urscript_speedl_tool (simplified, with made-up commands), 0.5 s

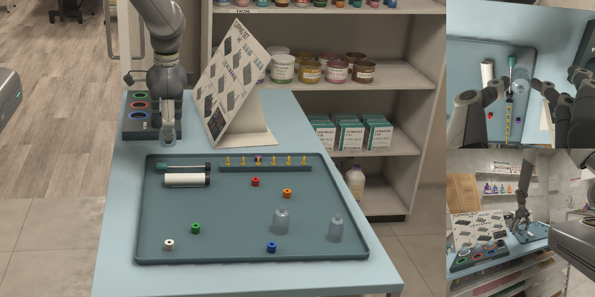R -122 591 1231, 0 100 2, -12 -2 99, 36, tips 0 -31 176, 30 94 176, 0 28 178, -30 94 176. Base. Camera 703, 1 46 89, 100 -3 0

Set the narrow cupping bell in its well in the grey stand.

speedl(in_tool([0.065, 0.225, -0.021, 0.00, 0.00, 0.00]), a=5)
rq_move(219)
set_thumb([0.000, 0.000, 0.000])
set_index([0.000, 0.000, 0.000])
set_middle([0.000, 0.000, 0.000])
set_ring([0.000, 0.000, 0.000])
set_base([0.000, 0.000, 0.000])
